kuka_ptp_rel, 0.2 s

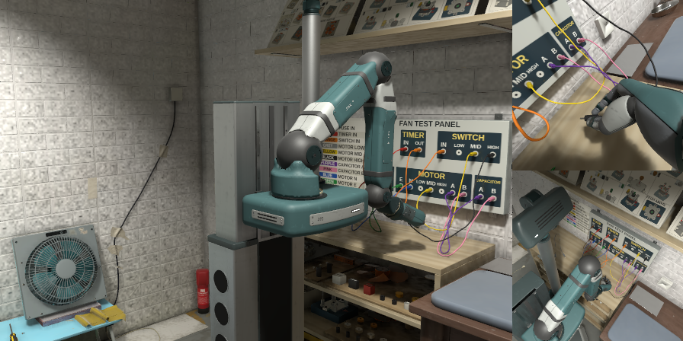R joints -84 45 136 -59 88, 76 501 88, -53 72 -44, 85 44 -31, 1, tips 16 36 124, 16 58 125, 7 45 64. Torso joints 660. Base. Camera 850 -830 457, -75 65 -14, 66 75 -1

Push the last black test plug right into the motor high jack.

PTP_REL {A1 -0.02, A2 -3.62, A3 0.70, A4 5.00, A5 6.26}
GRIP(0.0)
